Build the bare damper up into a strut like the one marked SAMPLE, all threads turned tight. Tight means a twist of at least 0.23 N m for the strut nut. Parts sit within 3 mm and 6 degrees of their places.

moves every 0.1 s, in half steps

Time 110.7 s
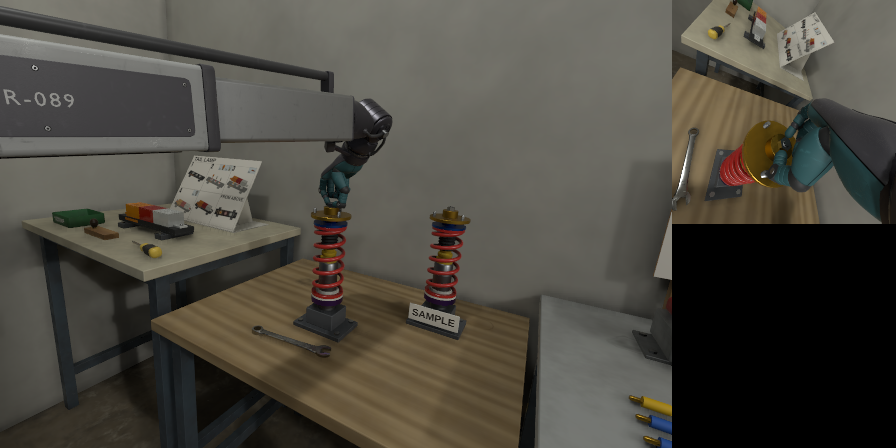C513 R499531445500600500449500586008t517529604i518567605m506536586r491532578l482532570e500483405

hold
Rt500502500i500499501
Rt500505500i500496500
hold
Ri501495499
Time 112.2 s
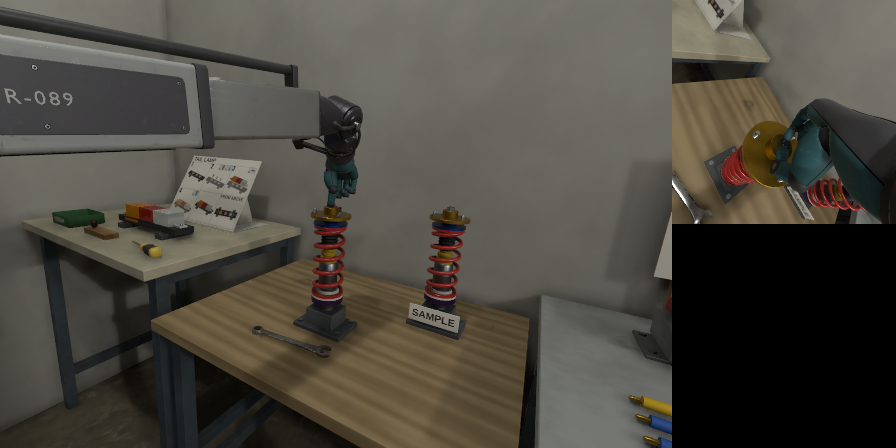C513 R500531445499600499519501598000t518534604i518561604m506533578r492529571l484530561e485483399

R500502500499612498500m500499496r500499496
R499502498501616497500m500499496r500499496l500500498
R499502498499618496500m500499496r500499496l500501498
R500502500498620497500
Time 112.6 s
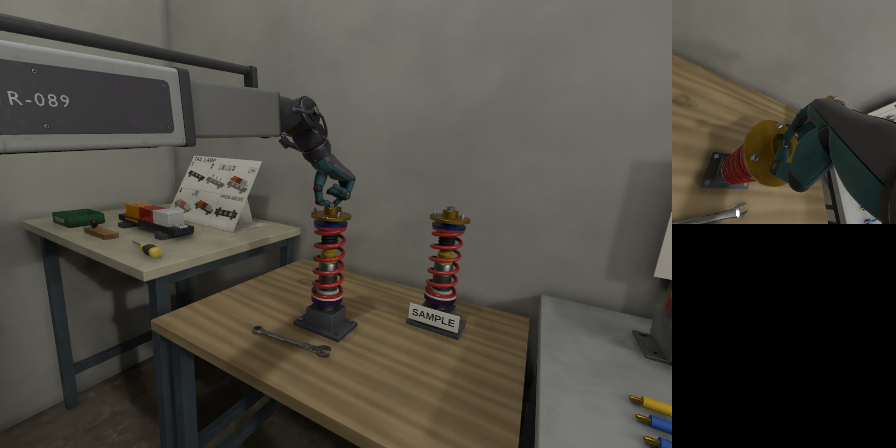C513 R499531445499600500586501550000t518534603i518561604m507532574r492528567l483531558e466483404

R500500500498620497500m500500497r500500496
R500500500498618497500
R498500501498616497500
R499500503497610499500m500501498r500501497
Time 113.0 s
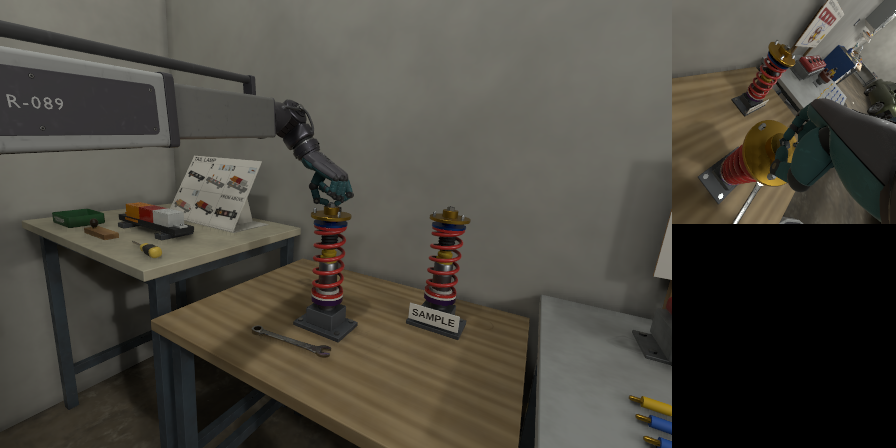C513 R499531445500600501595500467000t518534604i518561604m507532571r492528565l483531557e460483425

R499500503497606499500
R499502503497598499500
R499502503496586501500
R501500502497554502500
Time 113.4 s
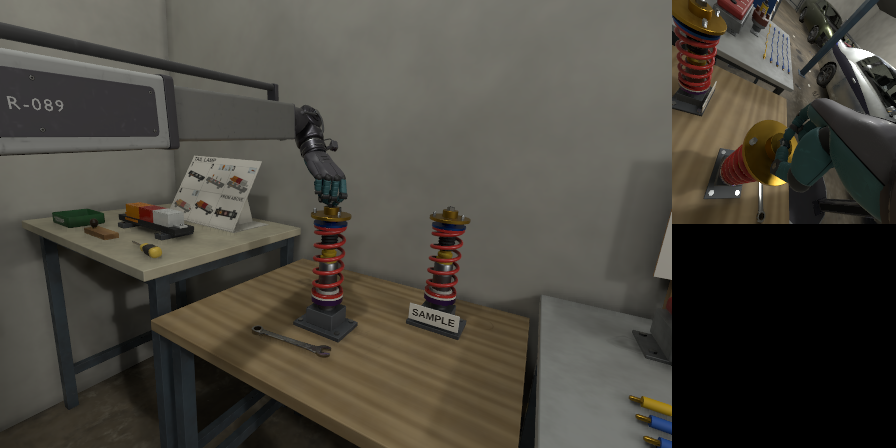C513 R498531445501600501558500419000t518534604i518561604m507533570r492529564l483531557e468483443

hold
hold
hold
R500502500t500503498i501496498r500500499
R500502500500498500500t499500500i500501500r500500501l500500501
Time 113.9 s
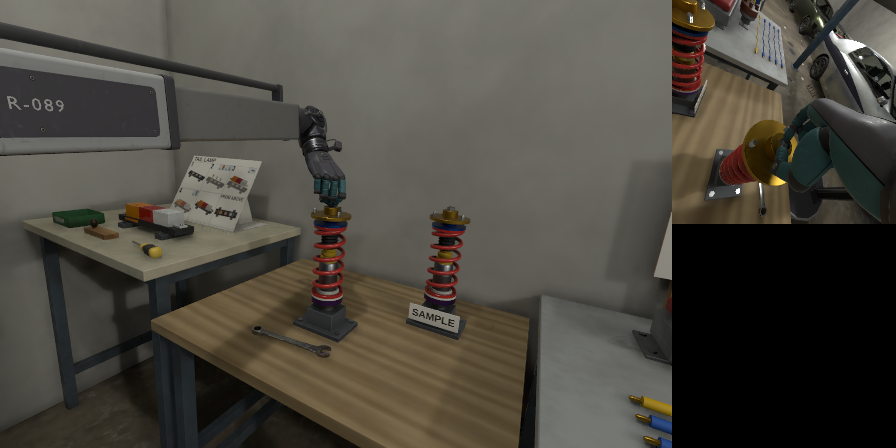C513 R498531445500600500551500414000t518534604i518562604m507533570r492529564l483531557e470483445

R500498500t500499500r499500500l500500499
R500496500500492500500r500500499l501500500
R502496499499466498500t500498500i500501500r500500499l501500500
R503496498498436497500t500498500
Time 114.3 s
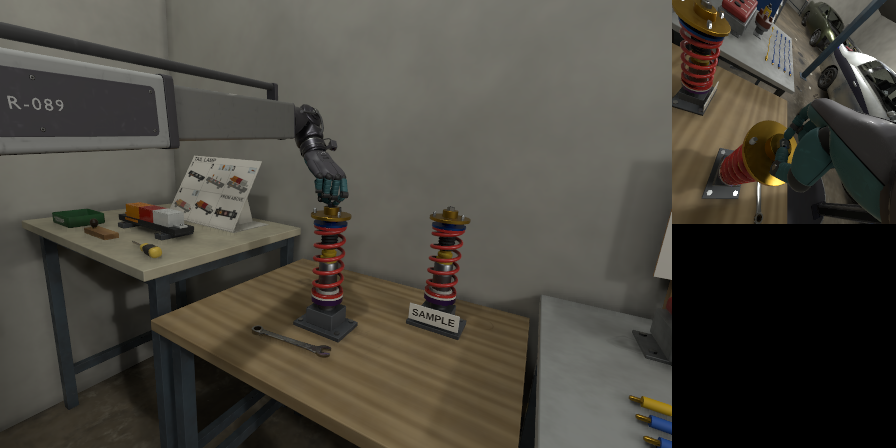C513 R498531445501600500566499425000t517533604i518563605m507533570r492529564l483531556e467482443

R503496498497414495500t500498500i500501500
R502496499496404493500m500500503r500500502l500500502
R502496499497396492500m500501508r499501505l500500506
R503498498500392493500m500502509r499501505l500499508
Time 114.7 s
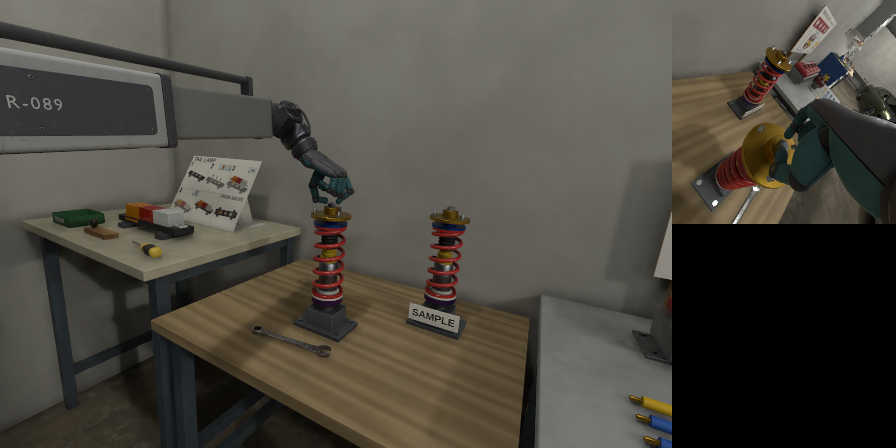C513 R499530445505600499599495487002t517531604i518564605m507533575r492529568l483531559e458483426

R503498498502390492500m500501507l499500506
R503500498504390492500m500500507r500500506l500500506
R502502499506394494500m500501506r500500505l500502508
R503502501508398494500m500501505r500500505
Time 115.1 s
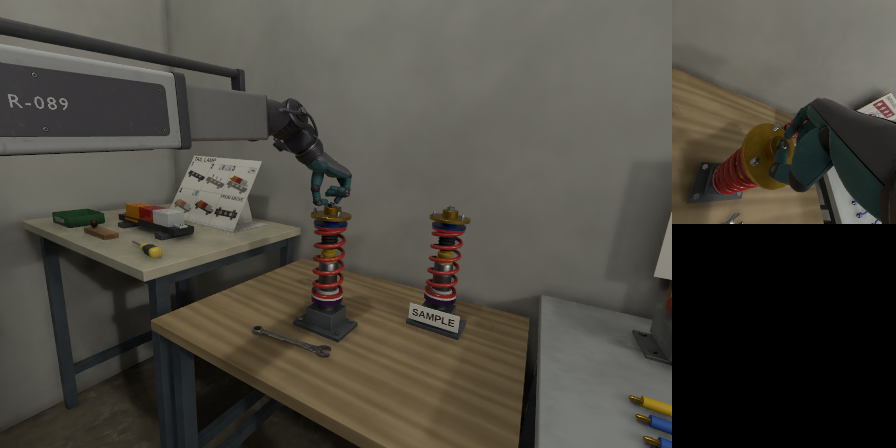C513 R499530445509599505578490561003t517531604i518564605m507534583r492530575l482531567e461485404

R504502502509404496500r500501503l500502504
R504502499509418496500m500501502l500501502
R504502499506450498500m500501502r500501501
R503504501
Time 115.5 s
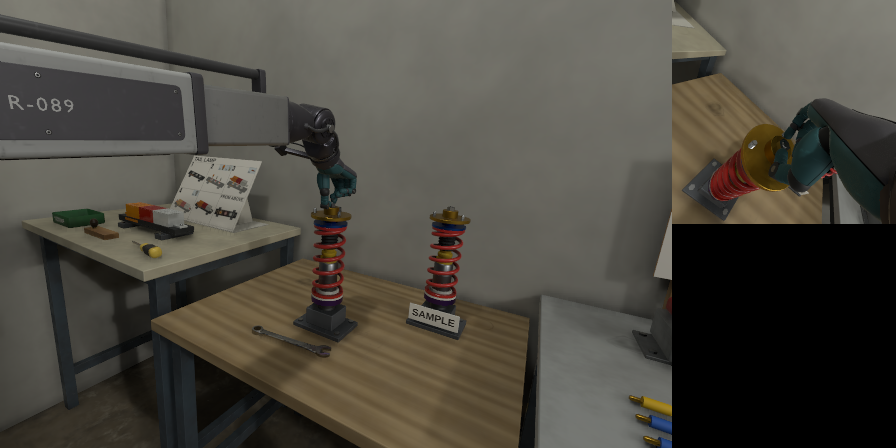C513 R499531445507599513542486590004t517531604i518564605m507535585r492531578l482532570e473487393

Rm500501502
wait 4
R501502502t501499501
hold
R501504502
hold
hold
Rt500503501i500497500
Rt500504501i500495499
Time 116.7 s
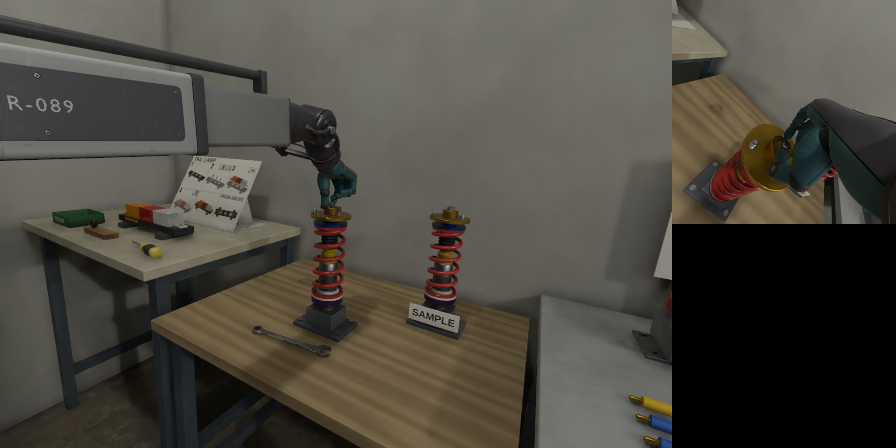C513 R499531445506599513541485590003t517532603i518564605m507536587r492531578l482532570e473487393

hold
R502502503t501502499m499500499
Rt501509495i502491494m500499497r500499497l501499498
Rt502516491i503485490m500498496r500499496l501499496
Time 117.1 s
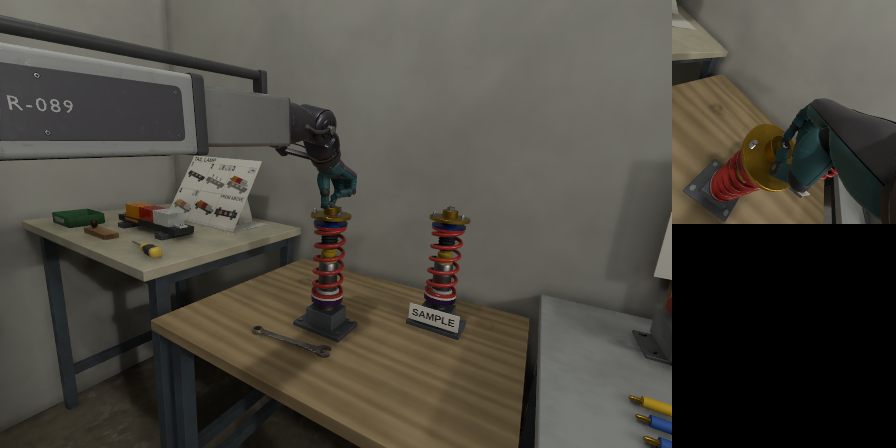C513 R499531445506599513541485590000t517533604i519559603m506535585r492531577l482532569e473487393

R501504502500506500500t503519490i504484489m500498496r500499496l502499496
R501506502500520500500t503520488i503485490m500498496r500499496l502499496
R499508503500532500500t502520488m500498496r500499496l502500496
R502510503500536500500i503484490m500499496r500499496l501499496
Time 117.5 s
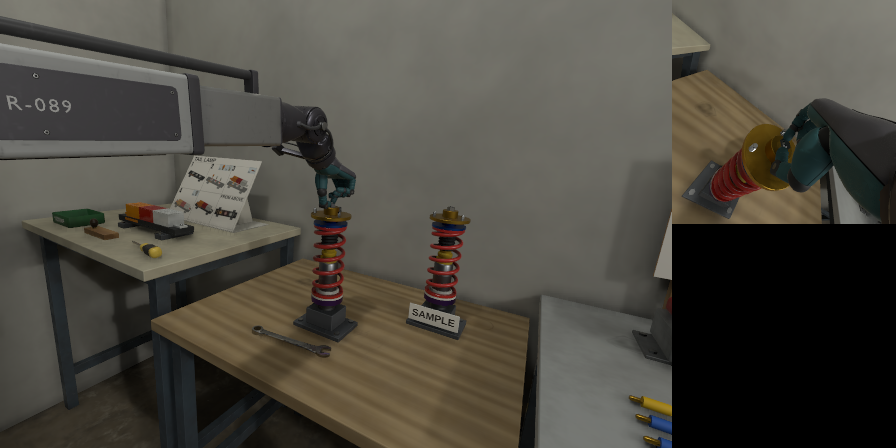C513 R499531445508599513552485584000t517534604i519560603m507533581r492530573l484531564e470487394

R502512503500536500500m500499496r500499496l501499496
R502514503497536499500m500499496r500499496l500499496
R502514503497536499500t503519487m500499496r500499496
R502516503498536501500m500499496r500499496
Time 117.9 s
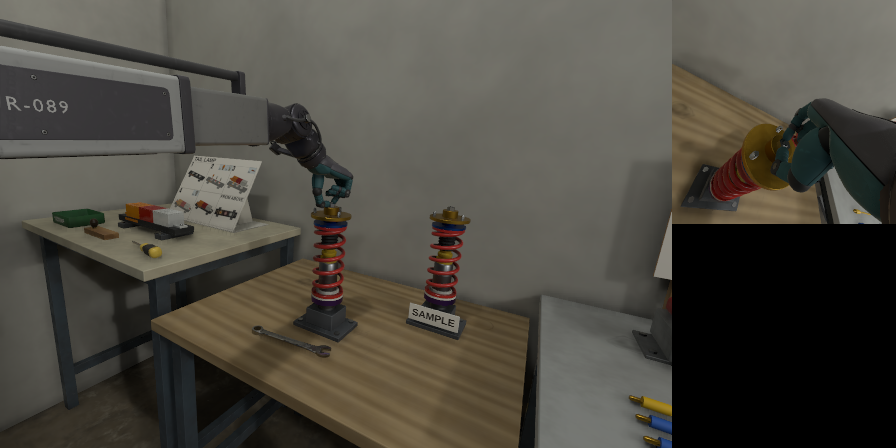C513 R499531445511599510575485565000t517534604i520560603m507532576r492528569l484530559e463487398

R502516503500536500500m500500496r500500496l500501499
R502516503499536498500t503519488i503483489l500501499
R504516502497536499500
R504516502498536501500m500500497r500500497l500501499
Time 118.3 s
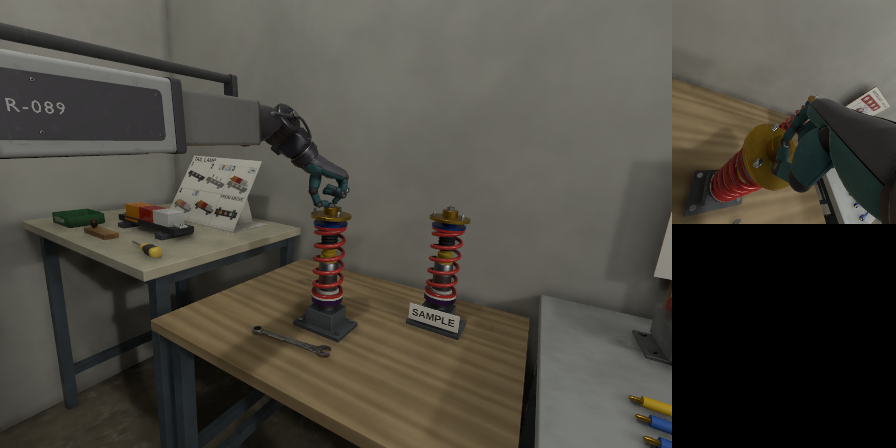C513 R499531445514599507589485544000t516535604i519560603m507532572r492528566l483531557e458487404

R504516502498536501500
R504516502498536501500
R506516501498538501500
R504516499498538501500
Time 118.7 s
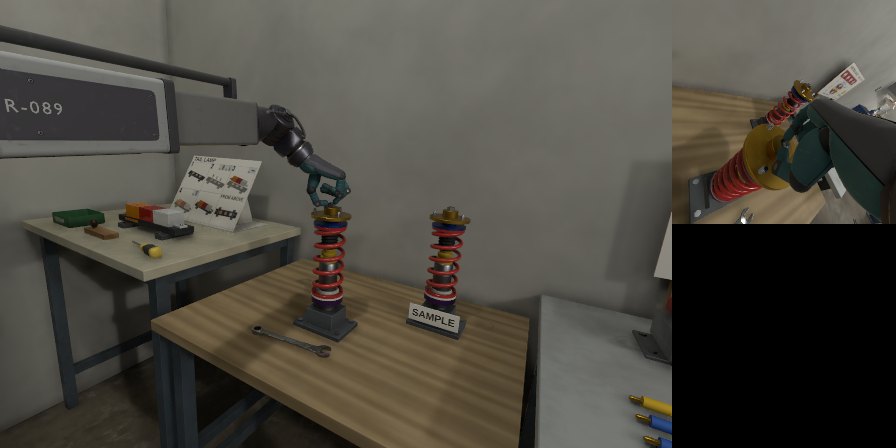C513 R499531445515599504596485522000t516535604i519560603m507532570r492528565l483531556e455487412

R504516499498536501500
R504516499498536501500
R504516499498538501500
R504516499498538501500
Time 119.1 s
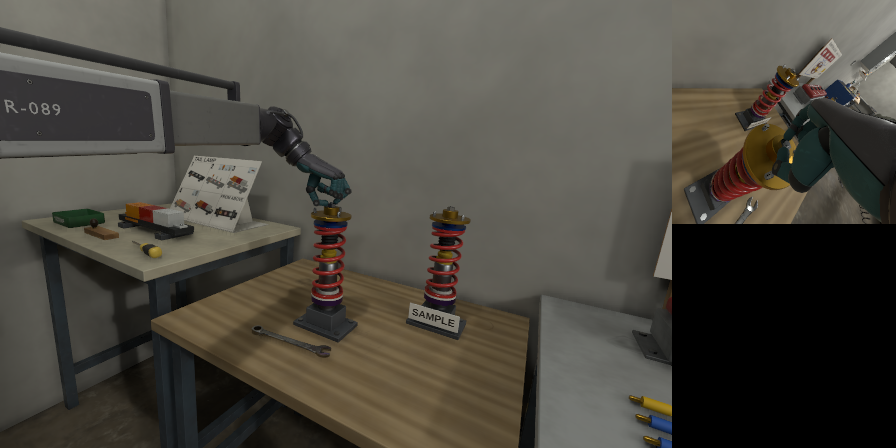C513 R499531445515599500599485496000t516535604i519560603m507532570r492528564l483531556e454487420

R503516498498538501500
R503514498498538501500
R503514498498538501500
R503514498500538500500
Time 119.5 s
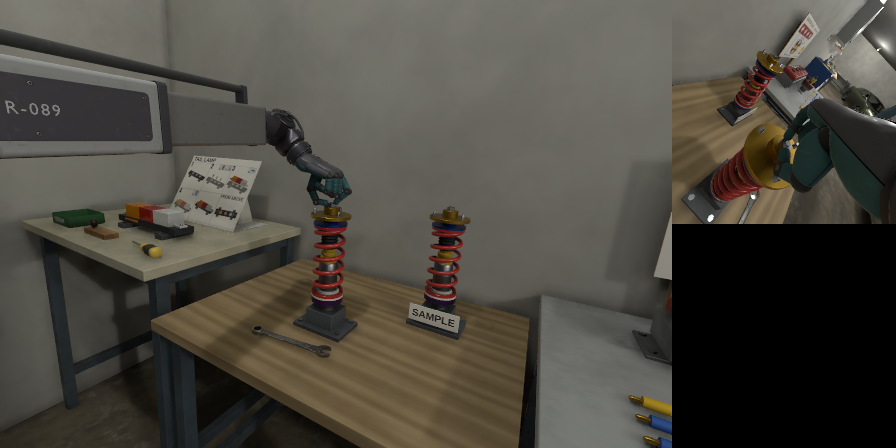C513 R499531445514599495594485468000t514535604i519561604m507532570r492528564l483531556e454487429

R502514496500532500500
R502516496498524501500
R501514494498518501500
R501514494498516501500
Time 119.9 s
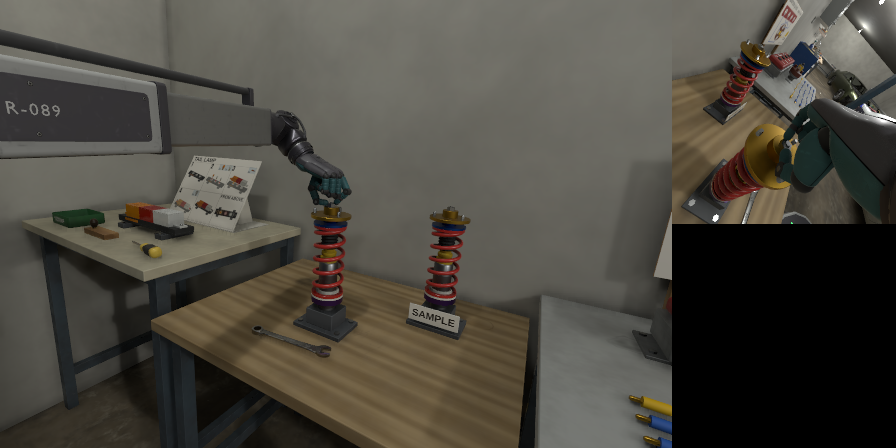C513 R499531446514599493588485455000t512535604i519561604m507532570r492528564l483531556e456487435

R501514494500516500500
R501514494500514500500
R501514494498512501500
hold
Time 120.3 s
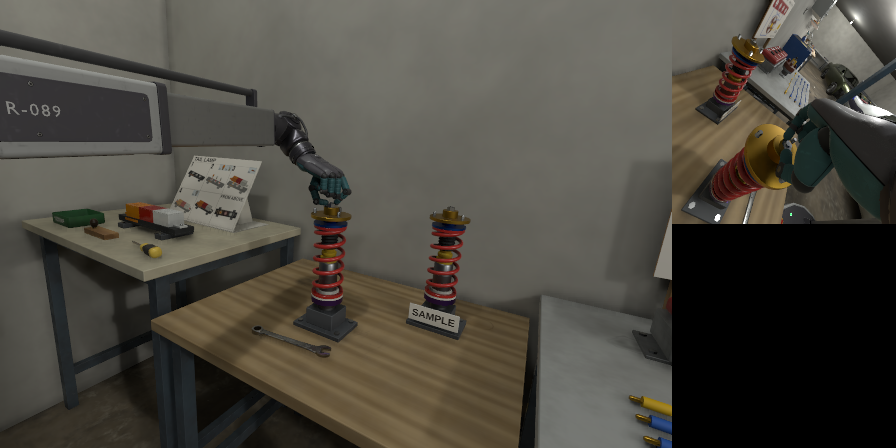C513 R499531446513599492584484449000t511535604i519561604m507532570r492528564l483531556e457487438

hold
R500512493501504502500t507514492i503485492
R500510493t503505498i501495498
R500506493t500499500i500501500r500499500
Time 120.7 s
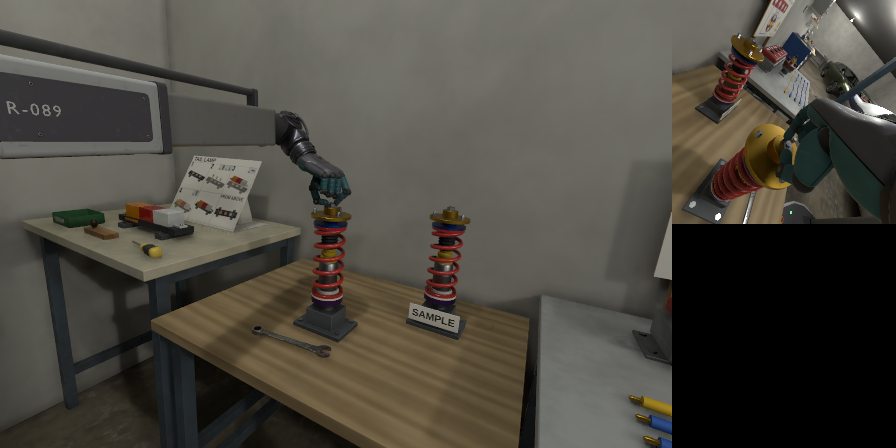C513 R499531446512599492584485448000t511535604i519562604m507532570r492528564l483531556e457487438

R500502493500502500500r500499500
R501486494500498500500i500501500r500501500
R502470496501492502500t500499500i500502501r500501500
R499458496502480506500t500496500i500503501
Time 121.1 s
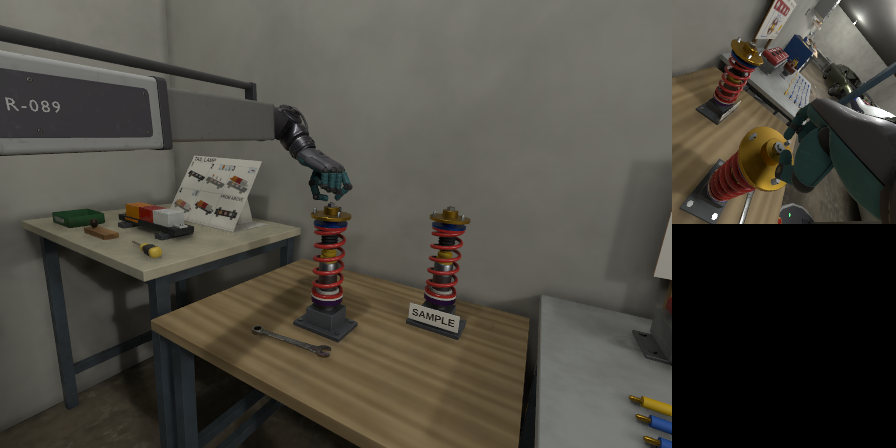C513 R499527445512599493586486452000t511533604i519563604m507532570r492528565l483531557e457484437

R498454494503468508500t502493501i499507501m500501506r500500503l500499504
R496454491503462508500t503490502i498509501m500502510l500500508
R493458486503462508500t504489503i498511501m500503513r499502509l500500506
R491462482503462508500t503489502i498511501l500501508
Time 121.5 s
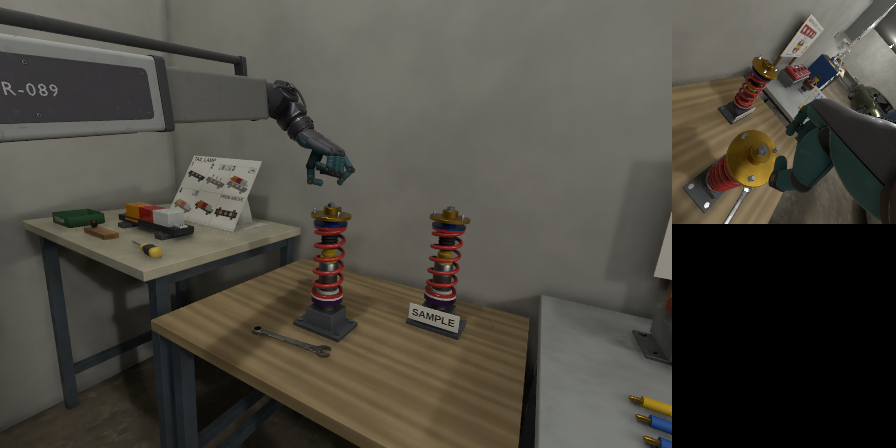C513 R497517442507600497597492477017t514522606i517574605m507534581r492529571l483531563e456474426

R488464479503462508500m500503507r499501505l500501505
R486466476503462508500i499505501r500501503l499501504
R484470472501464509500r500501503l500501502
R484472472502468506500m500500501l500501502
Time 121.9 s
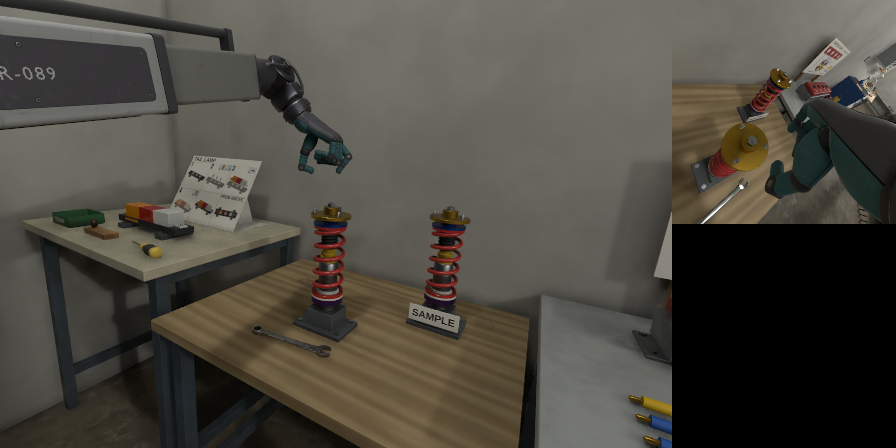C513 R494510437502600499600498505027t516516607i516580607m507536586r492531577l482532567e454466413

R486478476502474506500l500500503
R493488486l500500503
R499498496501496502500m500500501
hold
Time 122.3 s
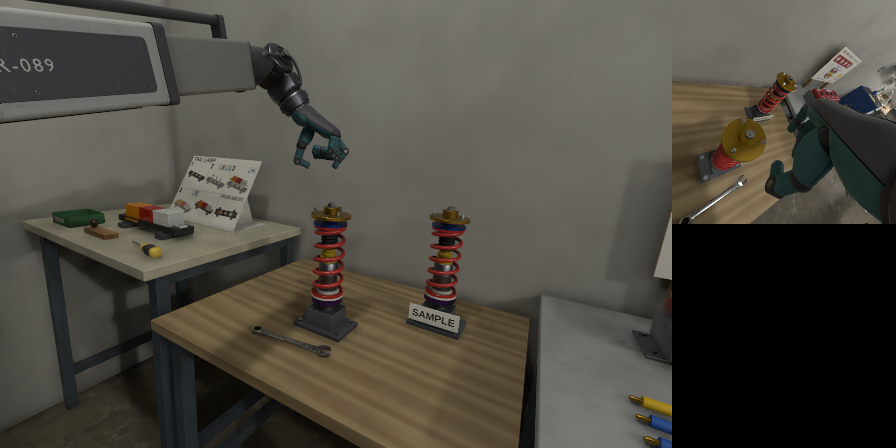C513 R492508434500600500599500514027t516516607i516580607m507536587r492531578l482532570e454463406

hold
hold
hold
hold
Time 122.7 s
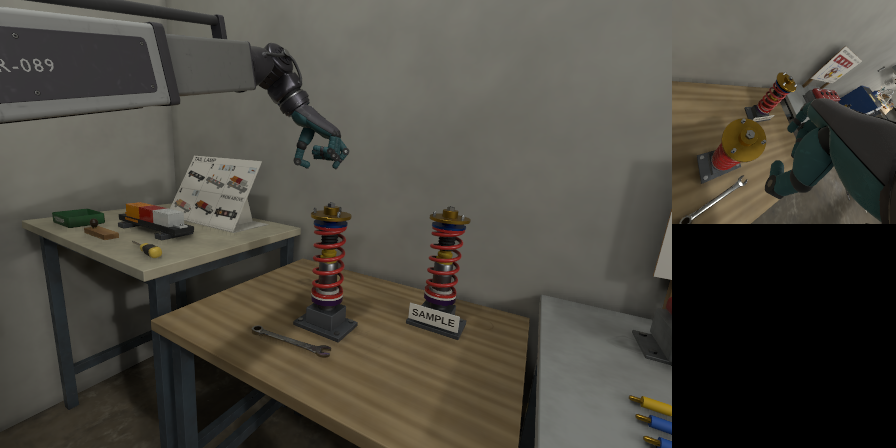C513 R492508434500600500599500514027t516516607i516580607m507536587r492531578l482532570e454463405

hold
hold
hold
hold
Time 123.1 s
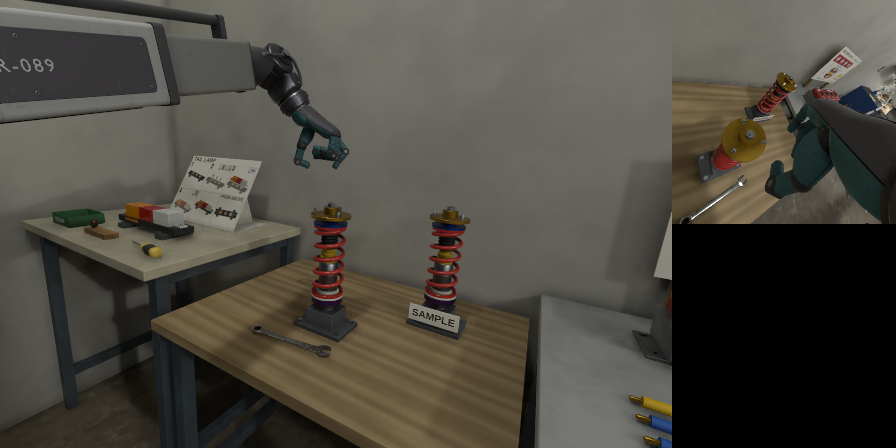C513 R492508434500600500599500514027t516516607i516580607m507536587r492531578l482532570e454463405

done
